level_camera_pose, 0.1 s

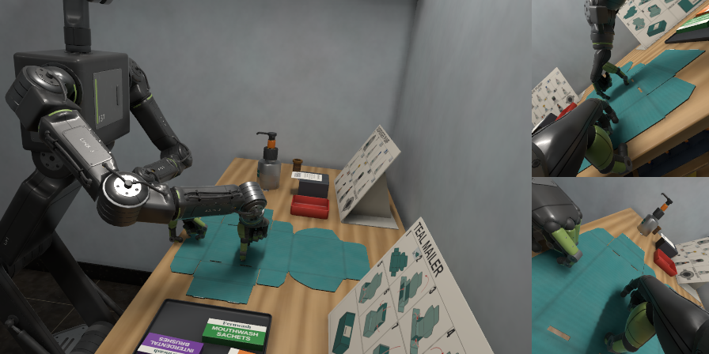R -7 578 1060, 0 100 1, 12 -1 99, 47, tips 15 4 122, 15 88 124, 6 44 75, -10 40 66, -22 39 60. L -165 590 1096, 27 96 -5, -95 28 13, 22, tips 15 -21 107, 17 -73 106, 6 -44 72, -10 -40 64, -21 -39 57. Base. Camera 1394, 3 32 95, 100 -8 0
R498645515500600501512499599047t500500500i500500500m500500500r500500500l500500500 L459647524527596495405528513022t500500500i500500500m500500500r500500500l500500500 B500500500

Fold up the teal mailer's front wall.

R496648515500600501512499599048t499500500i499503500m501500500l501500500 L461648523528596495405528513030t501506500i499495501m500500502r500500502l500500501
